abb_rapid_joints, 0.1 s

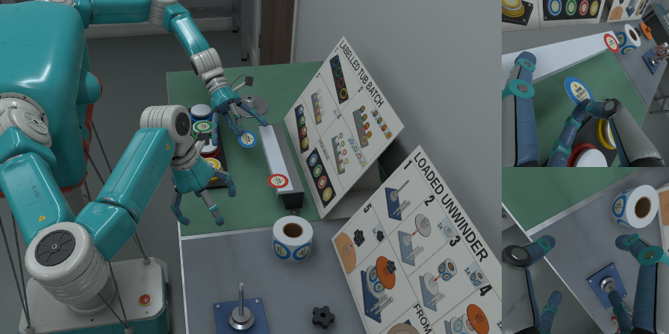R joints 41 81 -24 135 79 -96 131, 384 -349 156, 31 -6 -95, 29 -95 15, 93, tips 0 -53 123, 53 0 123, 0 53 123, -53 0 123. L joints 73 42 -78 102 -114 25 12, 502 -21 84, 31 -76 -57, 17 -54 82, 0, tips 0 2 121, 76 0 122, 0 -5 122, -75 0 122. Torso joints 390. Base. Camera 332 -1064 883, 14 74 -66, 98 -18 2
T_ROB_R: MoveAbsJ [41.3,81.0,-23.9,135.1,79.0,-96.0,131.2], vmax, fine, tool0;
T_ROB_R: g_MoveTo 92.8;
T_ROB_R: Set_thumb [0.0,-53.3,123.2];
T_ROB_R: Set_index [53.2,0.0,123.1];
T_ROB_R: Set_middle [0.0,52.9,123.1];
T_ROB_R: Set_ring [-53.2,0.0,123.0];
T_ROB_L: MoveAbsJ [72.6,42.5,-77.8,101.6,-114.1,25.4,11.6], vmax, fine, tool0;
T_ROB_L: g_MoveTo 0.0;
T_ROB_L: Set_thumb [0.0,1.9,121.0];
T_ROB_L: Set_index [76.3,0.0,121.8];
T_ROB_L: Set_middle [0.0,-4.7,121.8];
T_ROB_L: Set_ring [-75.4,0.0,122.2];
Set_torso [390.0];
Set_base [0.0,0.0,0.0];

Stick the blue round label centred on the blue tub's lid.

T_ROB_R: MoveAbsJ [41.4,81.1,-23.8,135.1,79.0,-96.0,131.3], vmax, fine, tool0;
T_ROB_R: g_MoveTo 93.2;
T_ROB_R: Set_thumb [0.0,-53.5,123.1];
T_ROB_R: Set_index [53.5,0.0,123.1];
T_ROB_R: Set_middle [0.0,53.2,123.1];
T_ROB_R: Set_ring [-53.5,0.0,123.0];
T_ROB_L: MoveAbsJ [72.6,51.7,-79.4,109.5,-106.3,25.8,6.7], vmax, fine, tool0;
T_ROB_L: Set_thumb [0.0,-27.5,91.5];
T_ROB_L: Set_index [75.9,0.0,122.0];
T_ROB_L: Set_middle [0.0,34.5,72.2];
T_ROB_L: Set_ring [-76.0,0.0,121.8];
Set_base [-0.1,0.0,0.0];
